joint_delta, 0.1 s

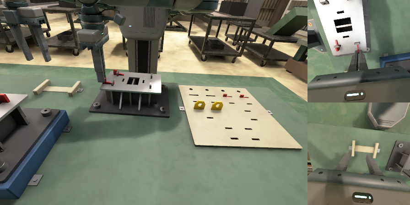R joints 108 66 -102 117 -81 91 -127, 508 -379 133, 0 0 -100, 4 100 0, 60. L joints 95 1 -92 81 96 -88 -12, 589 -120 101, 0 -1 -100, 100 -4 0, 5. Torso joints 639. Camera 1072 51 358, -80 4 -60, 1 100 6

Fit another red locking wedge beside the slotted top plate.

R500499500500500500501500 L500521499520499496500495
